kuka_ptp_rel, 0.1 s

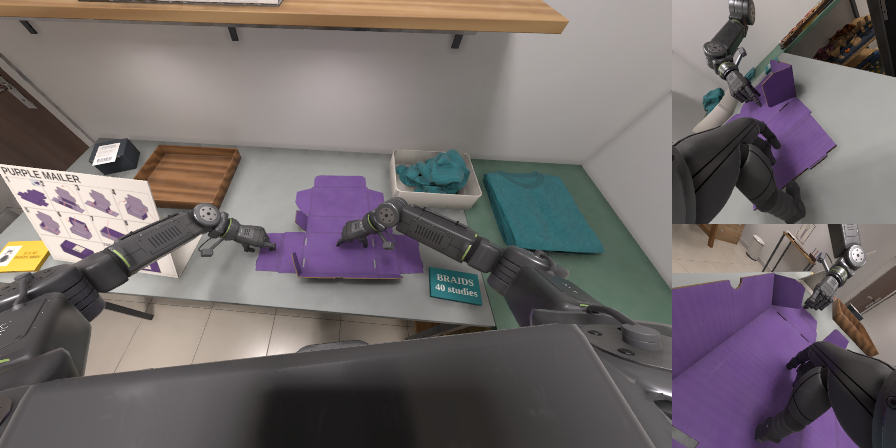R joints 34 37 -61 90 74 -53 -48, 446 -90 13, 1 -1 -100, 14 99 -1, 53, tips 12 -5 104, 11 85 105, 5 37 61, -8 34 55, -17 33 49. L joints 47 47 -77 76 114 -55 -90, 455 196 11, -1 -9 -100, 10 99 -9, 30, tips 13 -10 91, 13 -69 92, 5 -36 62, -8 -34 56, -18 -33 50. Torso joints 806. Base. Head -6 57. Camera 120 -7 662, 54 -5 -84, -10 -100 0

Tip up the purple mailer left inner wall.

R: GRIP(49.6)
L: PTP_REL {A1 -0.06, A2 -0.22, A3 -0.08, A4 0.23, A5 -0.28, A6 0.32, A7 0.40}
L: GRIP(30.2)
